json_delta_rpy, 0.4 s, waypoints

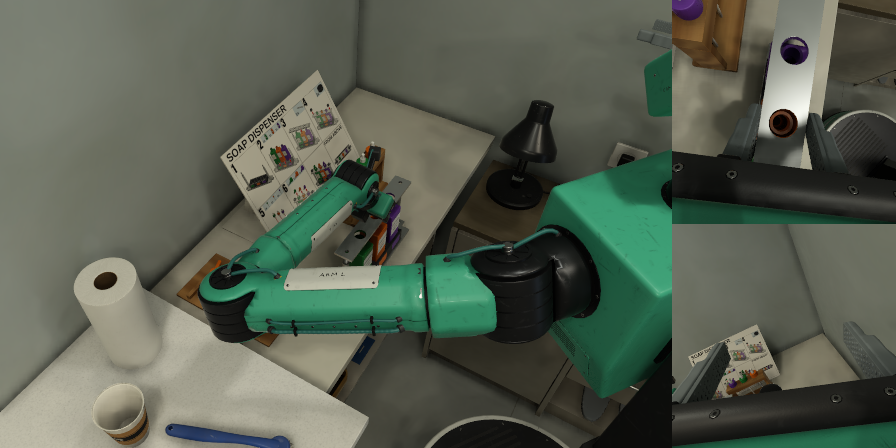R 499 -387 531, 89 46 -7, 43 -87 -22, 110. L 542 207 179, 29 -41 -87, -81 -58 0, 43. Base. Camera -261 656 1136, 62 -27 -74, -39 -92 1

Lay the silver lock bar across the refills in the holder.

{"right": {"position": {"x": 0.3, "y": 0.2, "z": -0.1}, "rotation": {"roll": 0.0, "pitch": -0.1, "yaw": 0.0}}, "left": {"position": {"x": -0.5, "y": 0.6, "z": -2.2}, "rotation": {"roll": -0.1, "pitch": 0.1, "yaw": 0.0}, "grip": 0.30}}
